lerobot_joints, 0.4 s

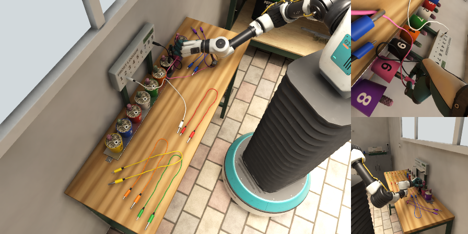R joints -22 44 91 -61 -37 28, 404 -563 117, 30 -94 -17, 95 31 -3, 1, tips 16 35 107, 18 57 109, 7 45 62, -10 44 55, -22 42 50. Torso joints 429. Base. Camera 801 312 1064, -21 -46 -86, -91 42 -1
{"j1.pos": -21.8, "j2.pos": 44.3, "j3.pos": 91.5, "j4.pos": -60.7, "j5.pos": -36.6, "j6.pos": 28.4, "grip.pos": 1, "thumb_x.pos": 16.3, "thumb_y.pos": 35.1, "thumb_z.pos": 106.7, "index_x.pos": 18.3, "index_y.pos": 57.1, "index_z.pos": 109.2, "middle_x.pos": 6.6, "middle_y.pos": 44.9, "middle_z.pos": 62.0, "ring_x.pos": -10.0, "ring_y.pos": 43.7, "ring_z.pos": 54.8, "little_x.pos": -22.0, "little_y.pos": 42.4, "little_z.pos": 49.8, "t1.pos": 429.2, "forward.pos": 0.0, "left.pos": 0.0, "turn_left.pos": 0.0}

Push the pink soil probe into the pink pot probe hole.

{"j1.pos": -20.3, "j2.pos": 42.1, "j3.pos": 87.7, "j4.pos": -65.4, "j5.pos": -34.4, "j6.pos": 31.5, "grip.pos": 0, "thumb_x.pos": 19.1, "thumb_y.pos": 48.4, "thumb_z.pos": 99.7, "index_x.pos": 21.2, "index_y.pos": 44.1, "index_z.pos": 101.1, "middle_x.pos": 6.7, "middle_y.pos": 44.9, "middle_z.pos": 62.1, "ring_x.pos": -10.2, "ring_y.pos": 43.8, "ring_z.pos": 55.3, "little_x.pos": -22.3, "little_y.pos": 42.8, "little_z.pos": 50.3, "t1.pos": 429.2, "forward.pos": 0.0, "left.pos": 0.0, "turn_left.pos": 0.0}
